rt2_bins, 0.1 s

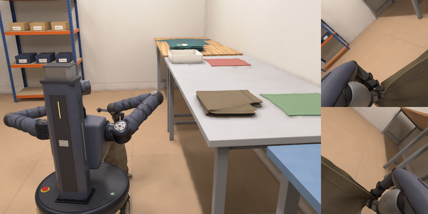R 498 -82 427, 17 -1 -98, 99 0 17, 0, tips 17 39 125, 21 49 125, 8 50 127, -12 46 121, -27 88 110. L 497 240 429, 18 0 -98, -98 0 -18, 0, tips 20 -40 125, 23 -54 126, 5 -48 126, -13 -47 121, -28 -49 109. Base. Camera -1370 -618 1230, 94 11 -33, 11 -99 -1

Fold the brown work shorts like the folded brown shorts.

0 128 128 128 128 128 128 255 128 128 128 128 128 128 128 128 128 128 128 128 128 128 128 128 128 128 128 128 128 255 128 128 128 128 128 128 128 128 128 128 128 128 128 128 128 128 128 138
